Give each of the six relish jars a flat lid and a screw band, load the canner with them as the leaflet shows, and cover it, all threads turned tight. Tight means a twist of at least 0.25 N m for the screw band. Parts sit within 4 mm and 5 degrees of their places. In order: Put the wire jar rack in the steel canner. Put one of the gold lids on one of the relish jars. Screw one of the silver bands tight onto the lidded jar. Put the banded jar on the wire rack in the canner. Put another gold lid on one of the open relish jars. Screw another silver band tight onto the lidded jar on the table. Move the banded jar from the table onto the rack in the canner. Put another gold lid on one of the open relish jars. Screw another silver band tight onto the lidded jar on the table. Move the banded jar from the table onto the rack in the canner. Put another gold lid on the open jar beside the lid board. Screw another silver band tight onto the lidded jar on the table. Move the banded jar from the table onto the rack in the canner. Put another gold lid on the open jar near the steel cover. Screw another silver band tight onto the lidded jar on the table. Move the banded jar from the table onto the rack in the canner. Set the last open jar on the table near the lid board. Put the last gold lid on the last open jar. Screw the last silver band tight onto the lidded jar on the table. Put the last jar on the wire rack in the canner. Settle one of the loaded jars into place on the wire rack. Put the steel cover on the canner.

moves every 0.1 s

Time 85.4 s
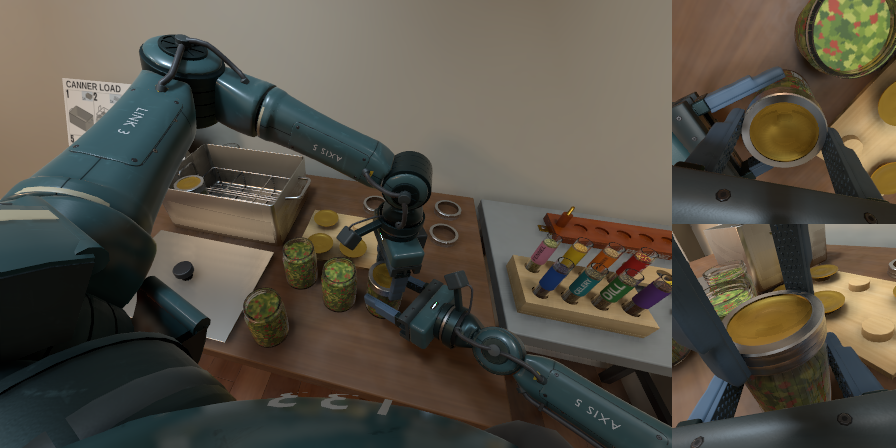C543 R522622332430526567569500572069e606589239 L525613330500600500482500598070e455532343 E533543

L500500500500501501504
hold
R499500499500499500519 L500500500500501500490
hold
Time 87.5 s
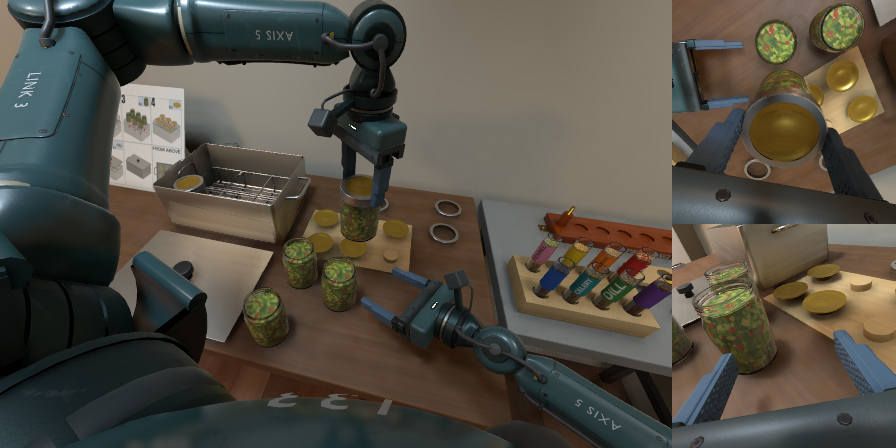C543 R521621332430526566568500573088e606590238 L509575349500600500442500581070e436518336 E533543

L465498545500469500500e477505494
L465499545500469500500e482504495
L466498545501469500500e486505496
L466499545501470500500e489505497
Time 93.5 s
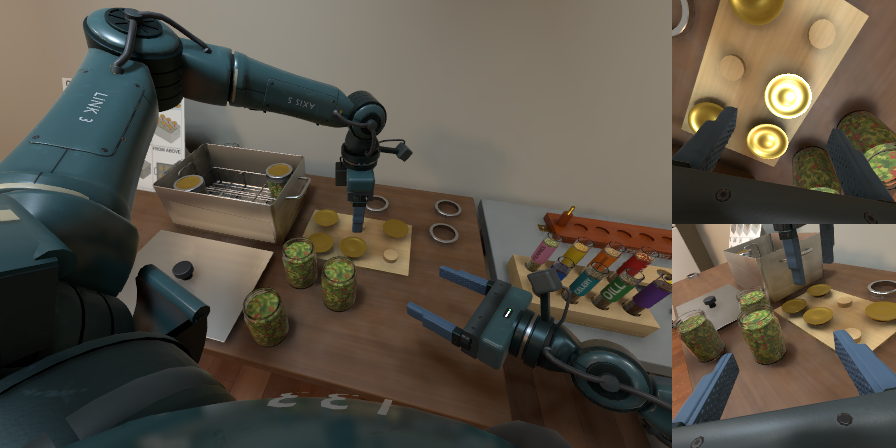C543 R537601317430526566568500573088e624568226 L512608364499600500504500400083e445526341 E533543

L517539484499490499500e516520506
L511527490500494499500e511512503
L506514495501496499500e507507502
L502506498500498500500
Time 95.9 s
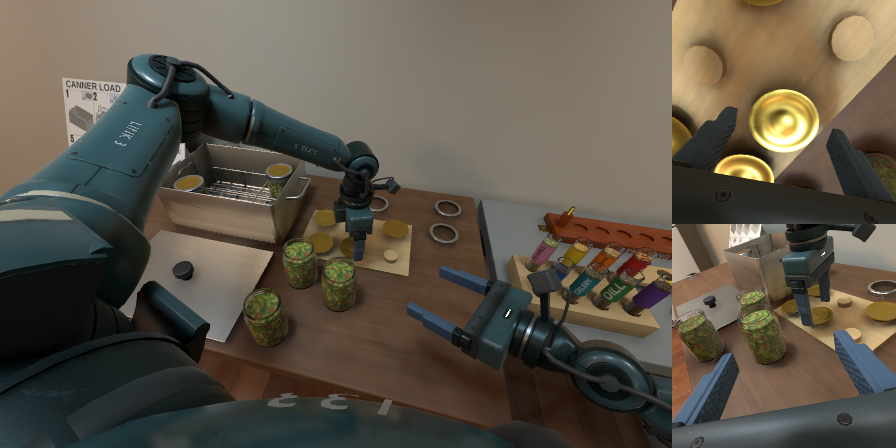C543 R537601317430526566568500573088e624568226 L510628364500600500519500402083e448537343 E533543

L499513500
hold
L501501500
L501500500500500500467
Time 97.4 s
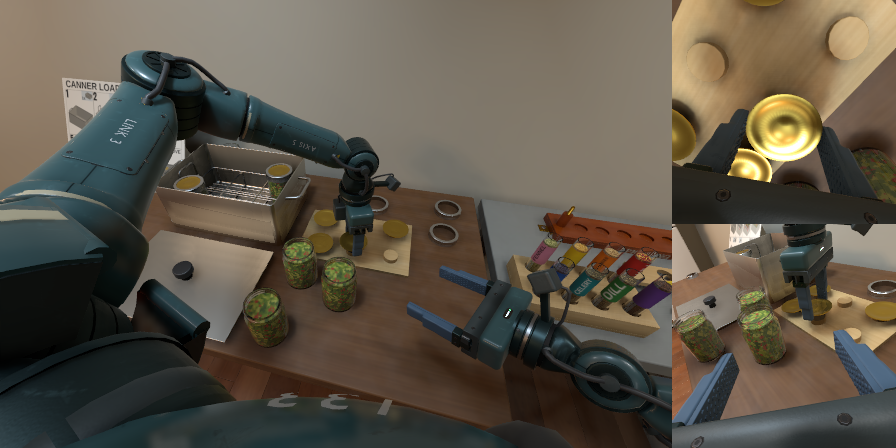C543 R537601317430526566568500573088e624568226 L510622363500600500521500402064e446534342 E533543

L496444482500486500500
L494444473500479500500
L491457460499469500500
L489473448499461500500e483481490
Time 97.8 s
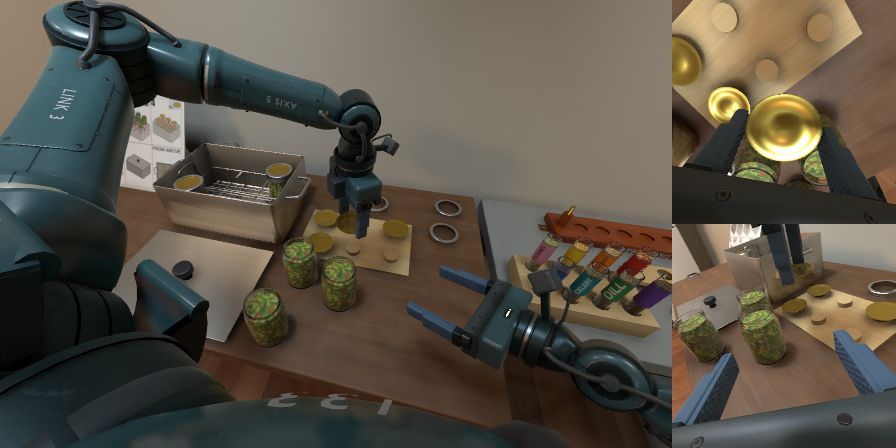C543 R537601317430526566568500573088e624568226 L508600352501600501550500413064e437523338 E533543

L488488445499458500500e487484491
L489497449499460500500e490494495
L492501461499470500500e492505499
L494502476499481500500e496506500
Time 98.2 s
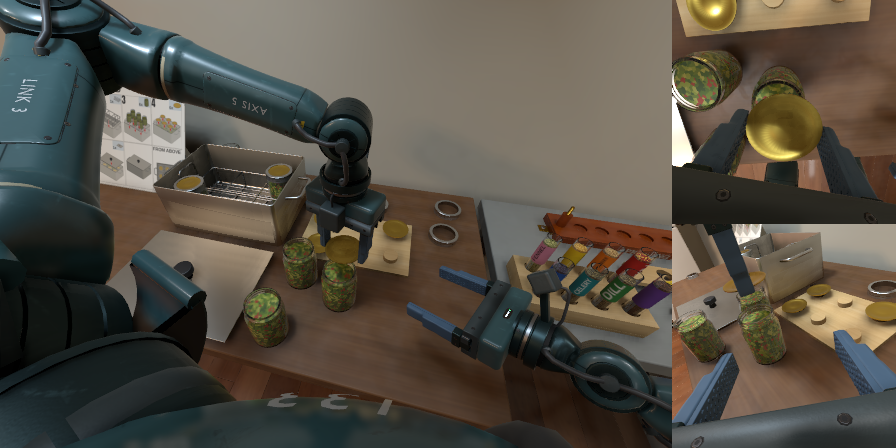C543 R537601317430526566568500573088e624568226 L504597331500600501588500452064e432520336 E533543

L497501489499491500500e499503500
hold
hold
L500501500
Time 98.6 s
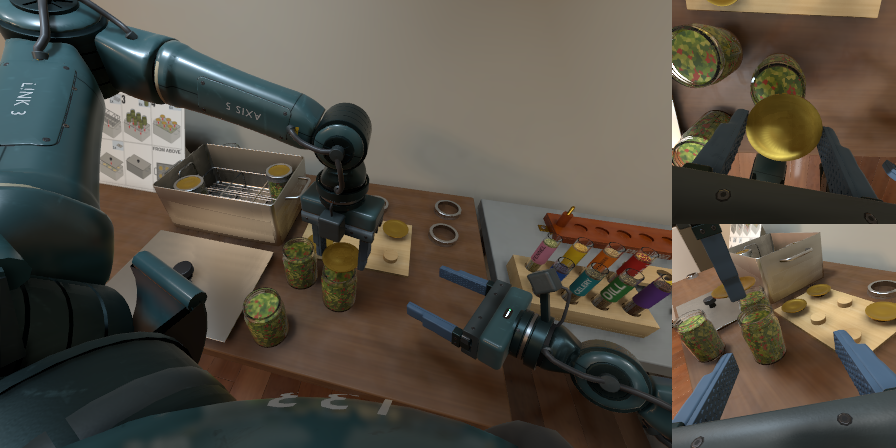C543 R537601317430526566568500573088e624568226 L503597328500600500591500459064e431521336 E533543

L500501500
L500504502
L499510505
L498518509
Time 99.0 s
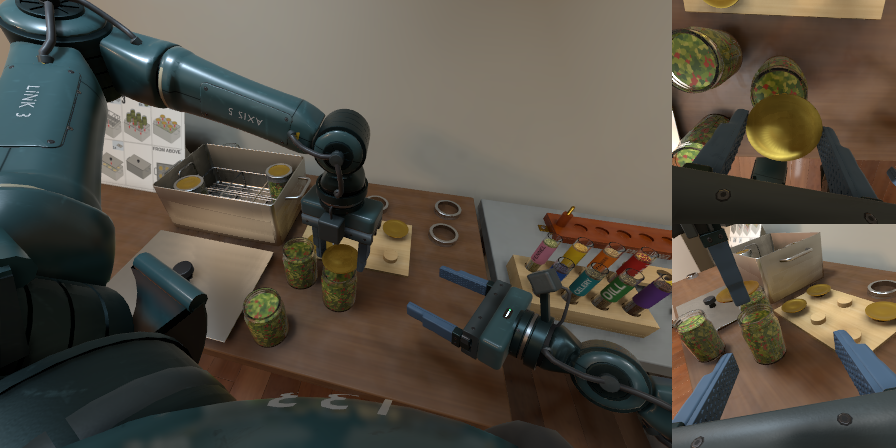C543 R537601317430526566568500573088e624568226 L503600329500600500591500459064e431522336 E533543

L498523512
L499522509
L499517504
L500511501e501509502
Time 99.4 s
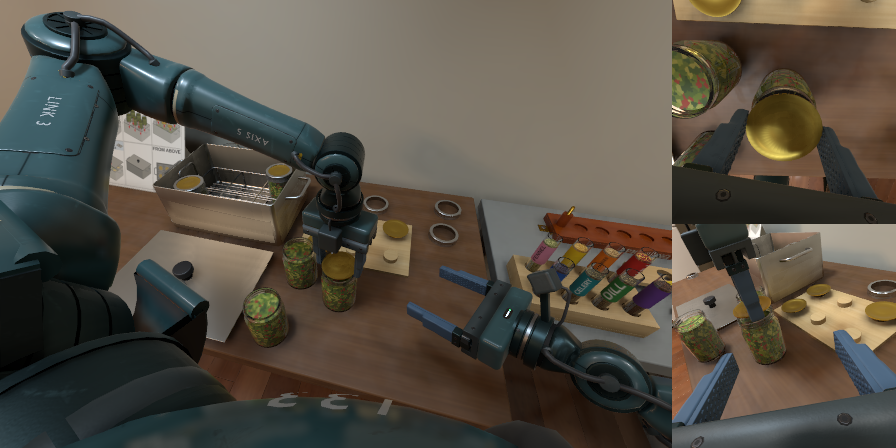C543 R537601317430526566568500573088e624568226 L502608333500600500591500459064e432526337 E533543

L500506500e499511502
L500503500
L500501500500500500516
hold
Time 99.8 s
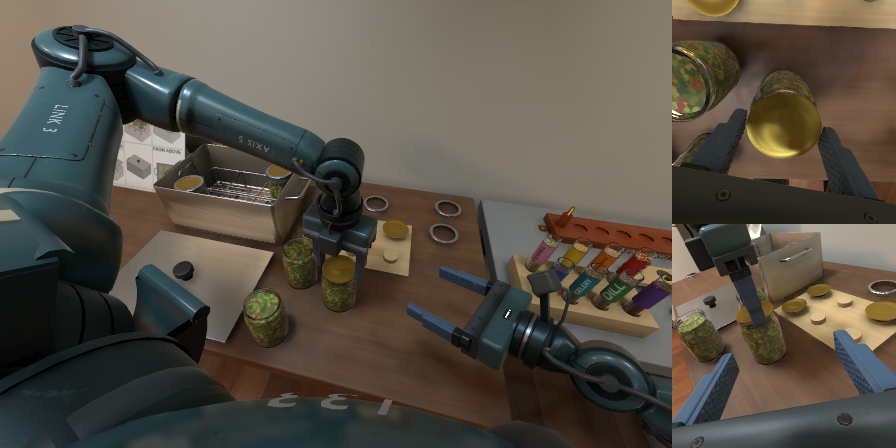C543 R537602317430526566568500573088e624569226 L502610333500600500591500459071e432529338 E533543

hold
hold
hold
hold
R500485500 L500492500
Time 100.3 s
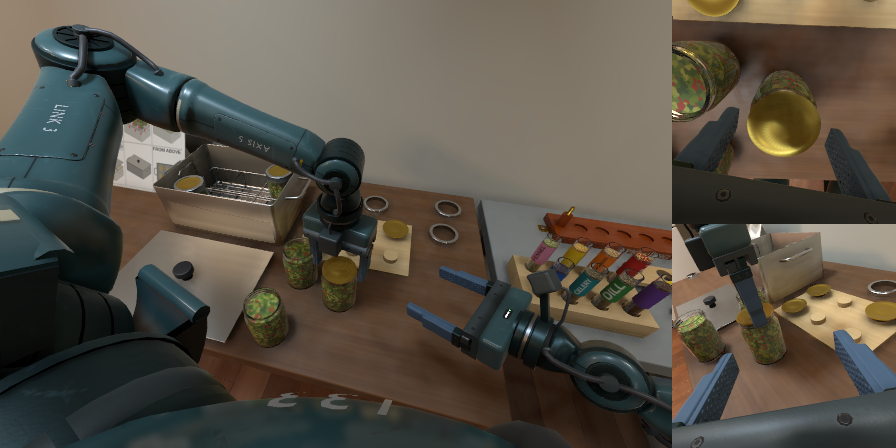C543 R537601317430526566568500573088e624569226 L502609333500600500591500459080e432529338 E533543

R500473500 L497484502500499500500
R500479500 L485477509500497500500
R499493500 L471474518500494500500
L459476527500492500500
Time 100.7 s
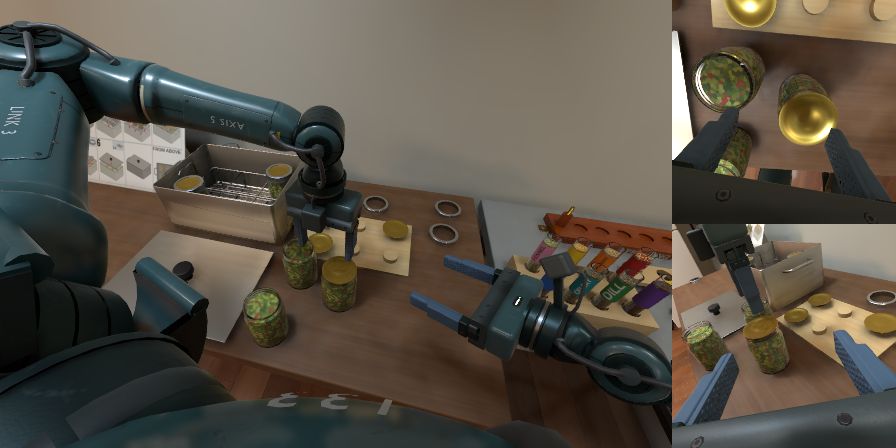C543 R537594317430526566568500573088e626556230 L494599338500600500594500465080e423528334 E533543

L452482532500490501503
L448489534500489501500
L447493535500489500500
L446497535500489500500
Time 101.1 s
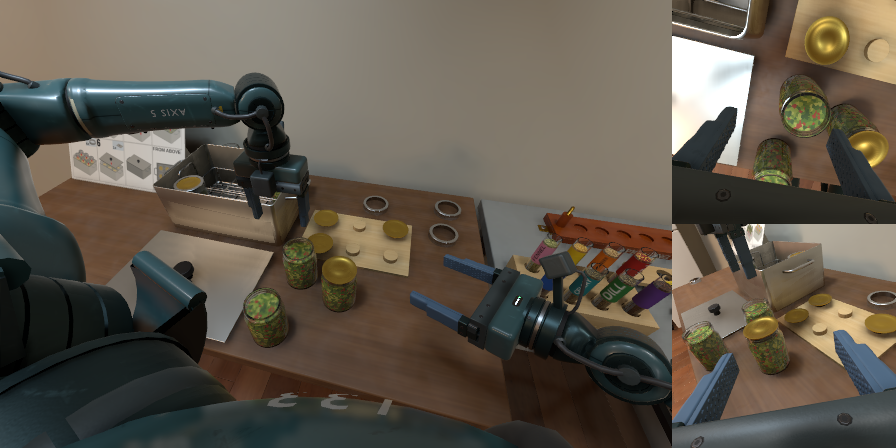C543 R537594317430526566568500573088e626556230 L472595352501600500598499480083e405535323 E533543

L446499535500489501500
L446501536500489501500
L446501536500489501503
L445500536501489501500
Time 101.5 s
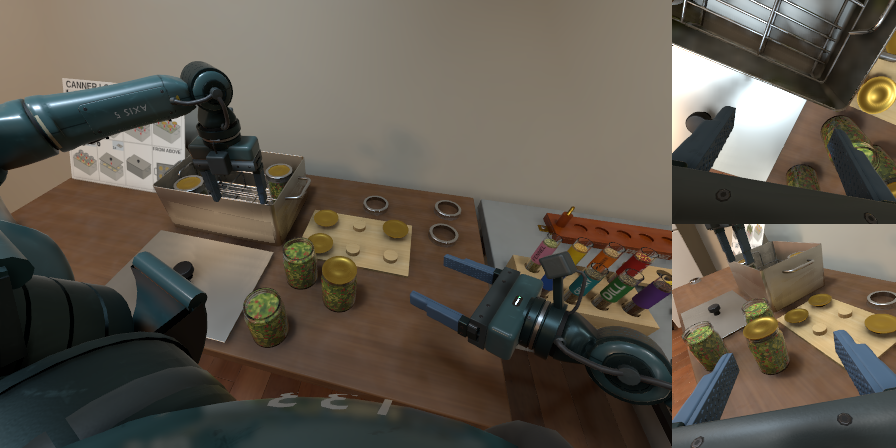C543 R537594317430526566568500573088e626556230 L448595367501600499600499496086e396542314 E533543

L446500535501489501500
L446500535500489501500
L446500536500489501500
L446500536501489501500
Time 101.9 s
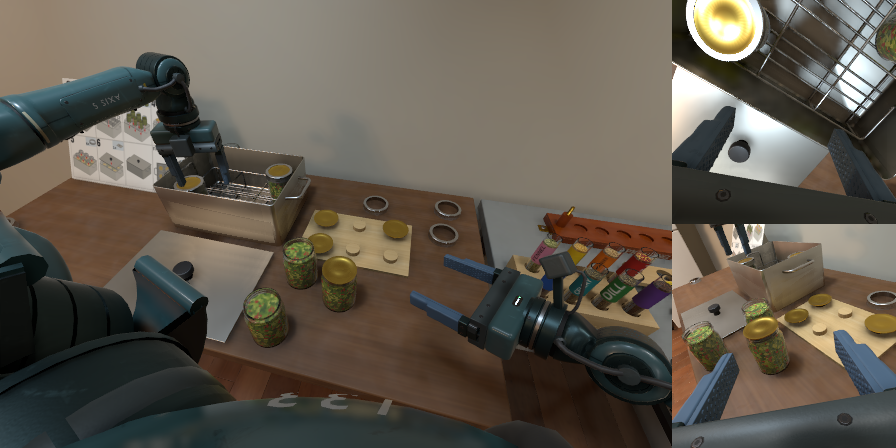C543 R537594317430526566568500573088e626556230 L425595381501600499599499512086e395543313 E533543

L448500536501489501503
L451500534501490501500
L456500530501491501500e517489517
L468500522501493501500
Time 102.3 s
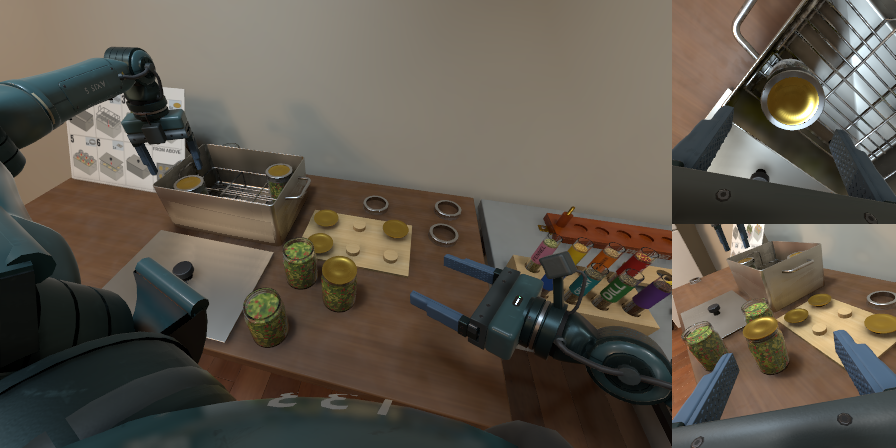C543 R537594317430526566568500573088e626555230 L405595394501600499596499527089e400540318 E533543

L480499515501496501500
L491500508
hold
L500500501
hold
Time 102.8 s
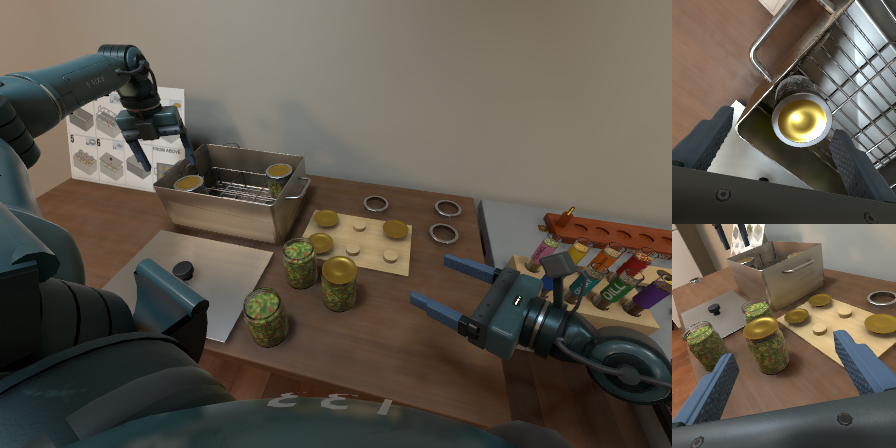C543 R537594317430526566568500573088e626555230 L401595396500600500596500529089e403538322 E533543

B499500500
B491497500
B476492500
R500499498 B462487500
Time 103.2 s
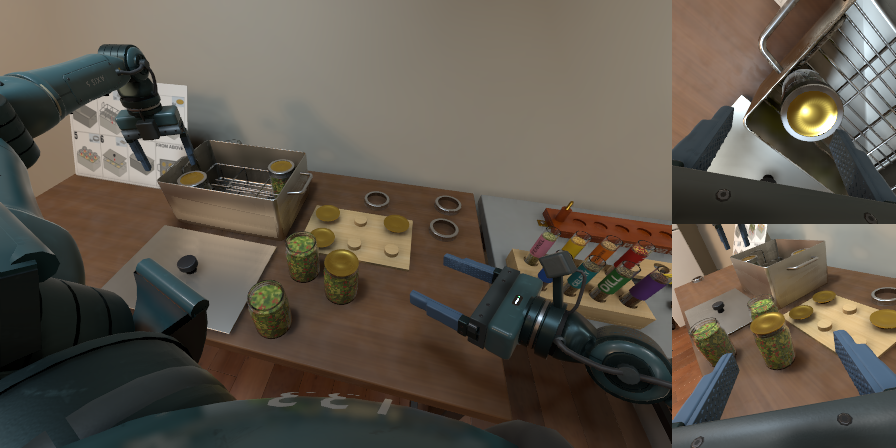C543 R537594317429527566568500573088e626556231 L401595396500600500596500529089e403538323 E533543

L499497497 B455484500
B456484500
B466488500
B481494500
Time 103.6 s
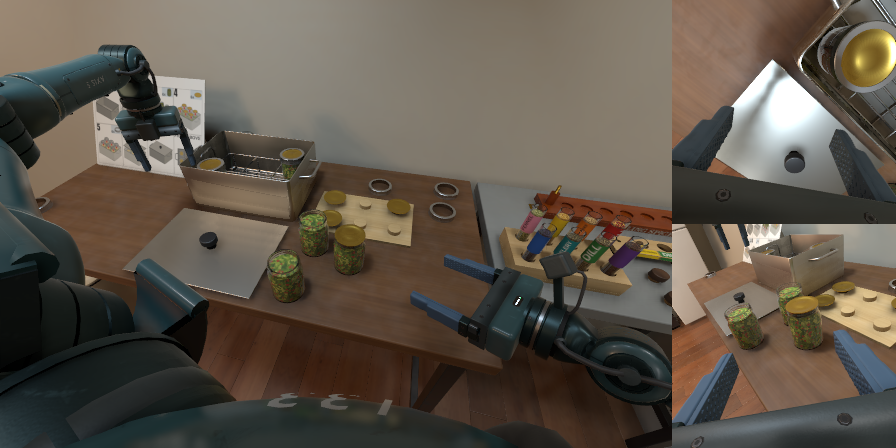C542 R537594318430526566568500573088e626556232 L401594397500600500596500529089e404538324 E533543

B495500500
R500501503499500500500 B501505502
B501509505
B499513509
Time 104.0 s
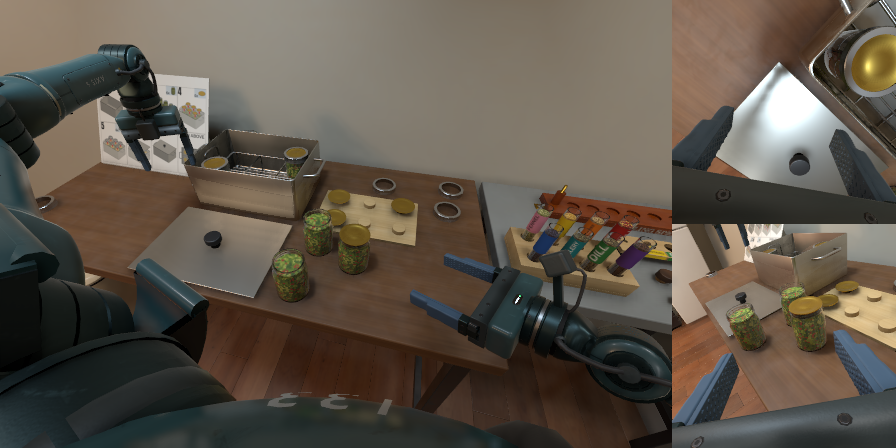C543 R537594317430527566568500573088e626555229 L401595396500600500596500529089e404538322 E533543

B497517512
R500501500 B496520514
B495524516
B494527518
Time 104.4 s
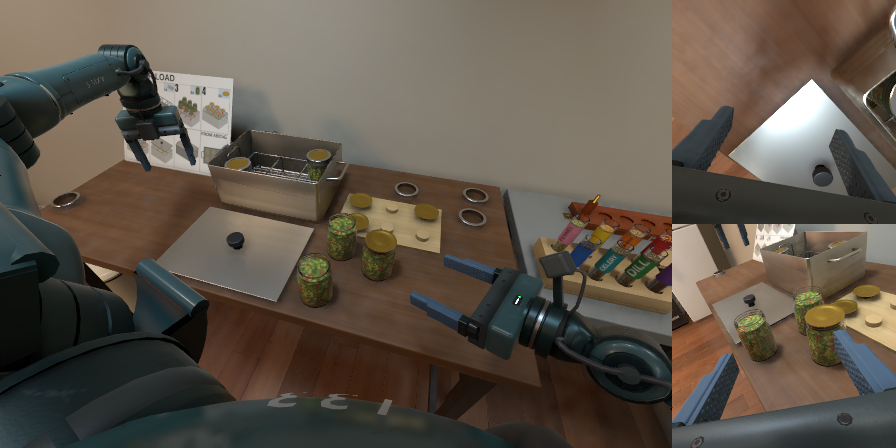C543 R537594317430527566568500573088e627555229 L401595396500600500596500529089e405538322 E533543

B494530520
B494532521
B493534523
B493536524
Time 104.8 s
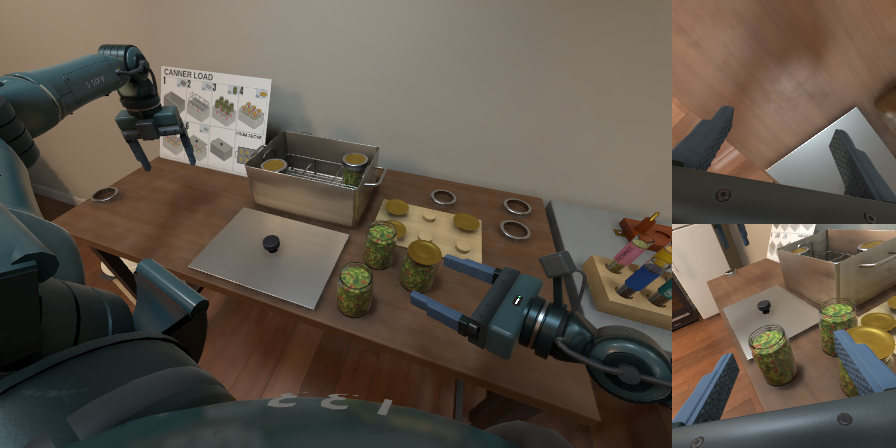C543 R537594317430527566568500573088e627555228 L401595396500600500596500529089e406538322 E533543

B493538525
B493538525
B493538526
B493538525
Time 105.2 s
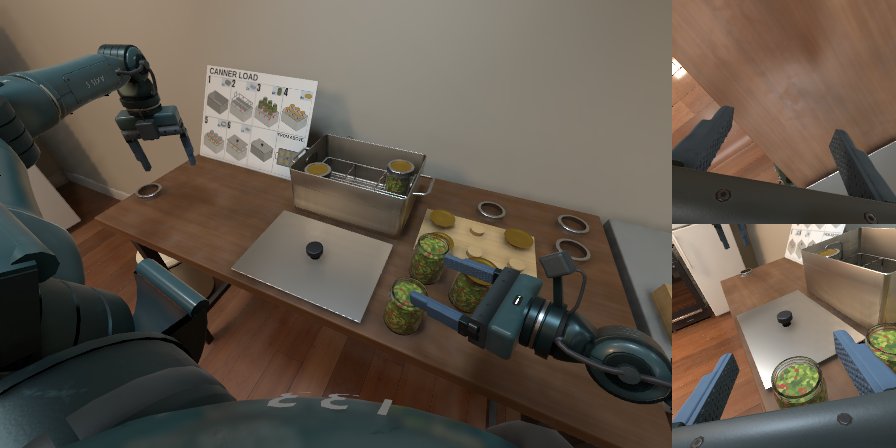C543 R537594317430527566568500573088e628555228 L401595396500600500596500529089e406538322 E533543

B493538525
B493536524
B493534523
B494532522
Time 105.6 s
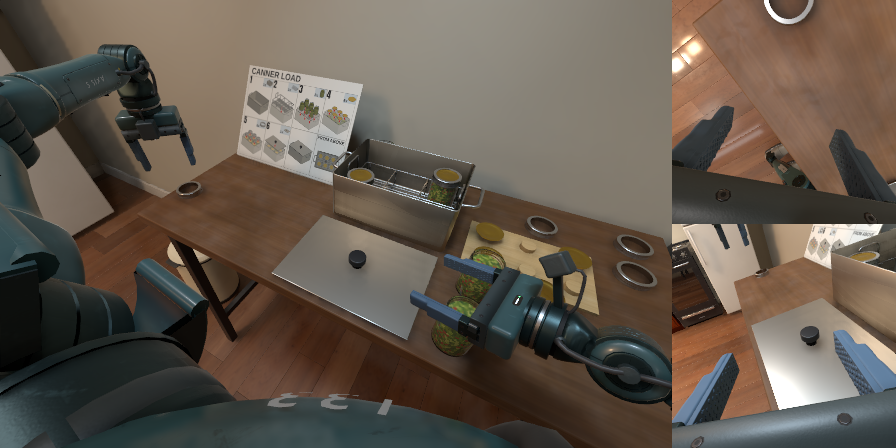C543 R537594317430527566568500573088e627555228 L401595396500600500596500529089e406538322 E533543

B495530520
B495527518
B495524516
B496521514
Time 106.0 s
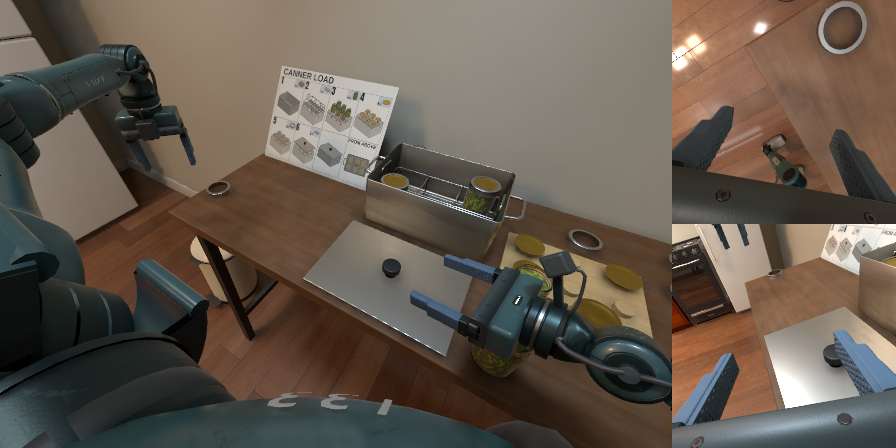C543 R537594317430527566568500573088e627555229 L401595396500600500596500529089e405538322 E533543

B497517511
B498513508
B499508505
B500504503
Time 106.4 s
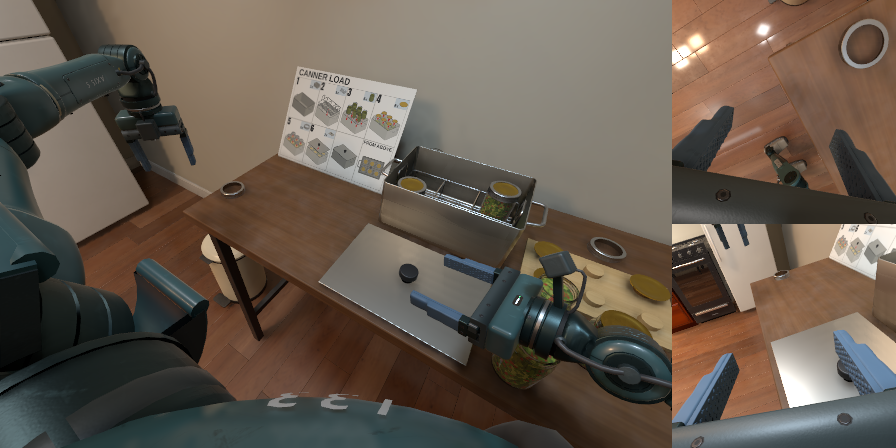C543 R537594317430527566568500573088e626555230 L401595396500600500596500529089e404538322 E533543

B505501501
B517500500
B532500500
B546500500
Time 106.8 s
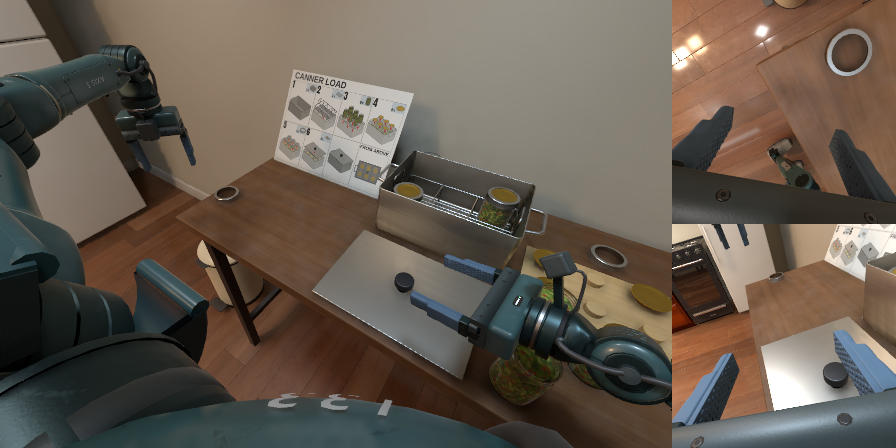C543 R537594318430527566568500573088e625555228 L401595397500600500596500529089e402538320 E533543

B554500499
B555500499
B550500500
B539500500
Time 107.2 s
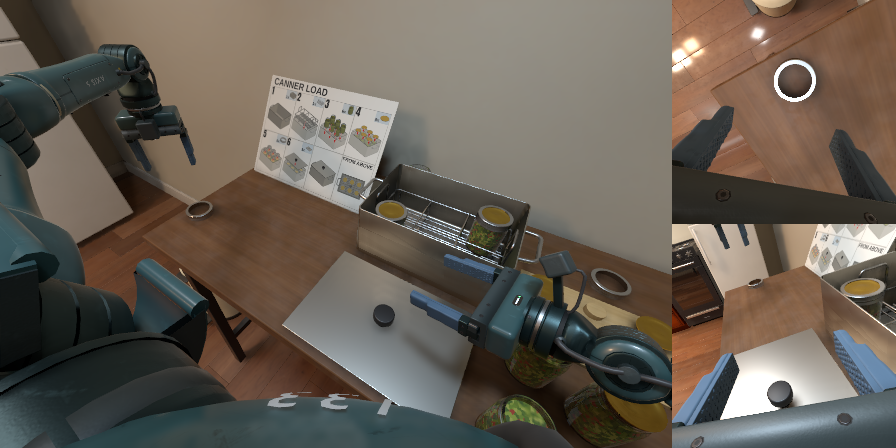C543 R537594317430527566568500573088e624555228 L401595396500600500596500529089e402538319 E533543

B524500500
hold
hold
hold
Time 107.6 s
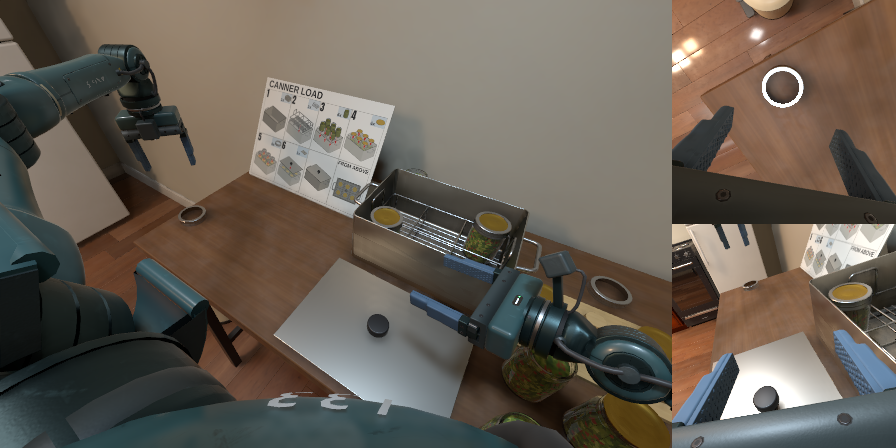C543 R537594317430527566568500573088e626555230 L401595397500600500596500529089e403538322 E533543

hold
hold
hold
hold
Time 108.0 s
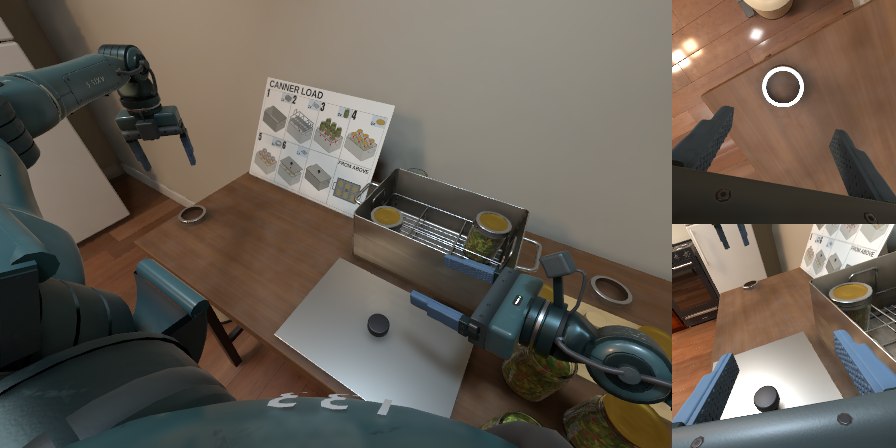C543 R537594317430527566568500573088e626555230 L401595396500600500596500529089e403538322 E533543

L500506500
L500515501
L500528501500499500500
L500538501
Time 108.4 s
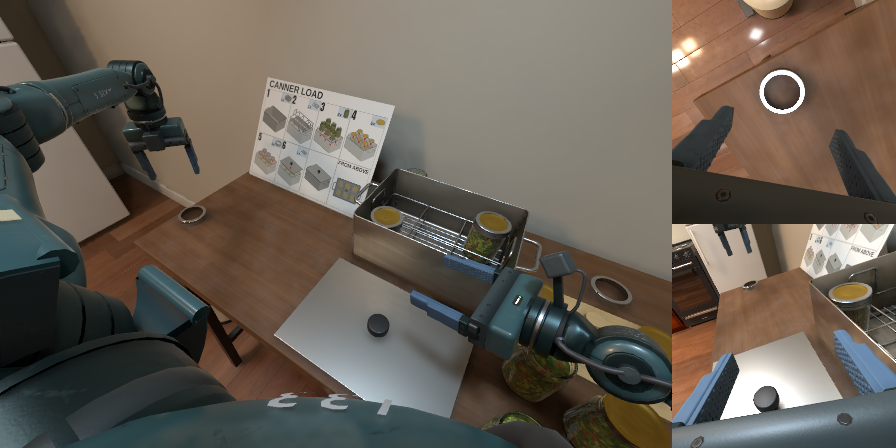C543 R537594317430527566568500573088e626555230 L401603397500600500596500529089e404540322 E533543

L500543501500498500500
L499542501
L499532501
L500520501
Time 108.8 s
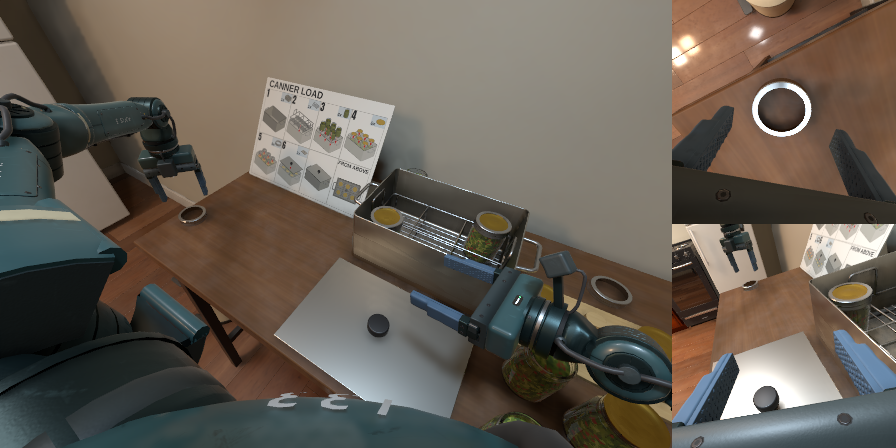C543 R537594317430527566568500573088e626555230 L401619397500600500595500531089e407543325 E533543

L500509500
L500502500500499500500
hold
hold
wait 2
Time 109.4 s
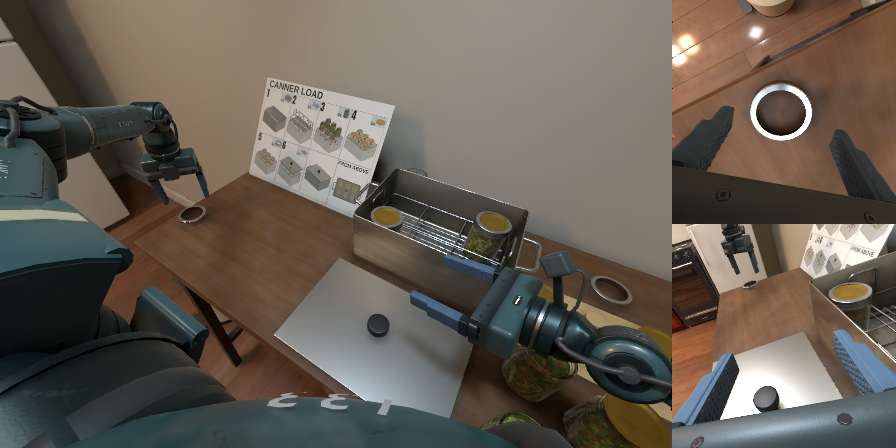C543 R537594317430527566568500573088e626555230 L401620397500600500595500532089e407544326 E533543

hold
L500500499
hold
hold
hold
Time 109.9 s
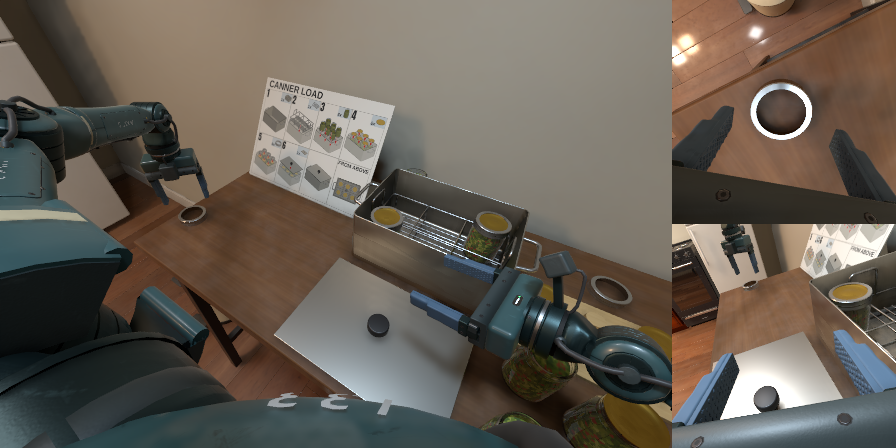C543 R537594317430527566568500573088e626555230 L401620397500600500595500532089e407544325 E533543

L500505499
L500511498
L501519496
L501525496
